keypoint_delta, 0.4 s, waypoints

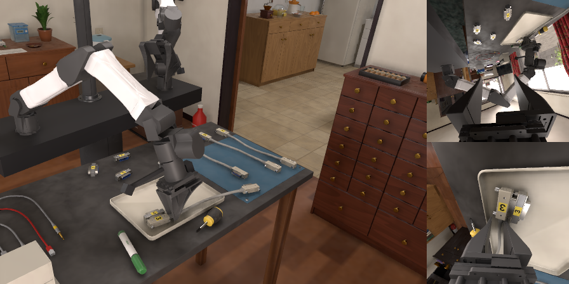R -61 598 724, 33 94 -11, -56 28 78, 26. L -156 375 1143, -24 50 -83, 92 -15 -36, 67. Camera 617, 4 46 89, 100 -8 0

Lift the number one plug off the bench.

R493460502500501501500501501 L518516484498578572568543514
